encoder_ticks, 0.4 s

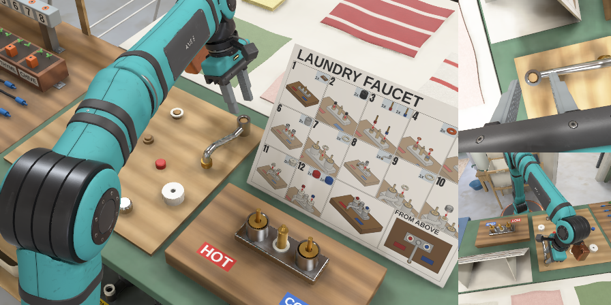R joints -11 16 83 -19 88 -70, 800 65 102, -5 -34 -94, -99 14 0, 41. Camera 4 -327 873, 61 32 -72, 47 -88 0
1927,2233,2989,1834,3046,1256,41

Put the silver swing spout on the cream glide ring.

1929,2239,3001,1832,3025,1259,41
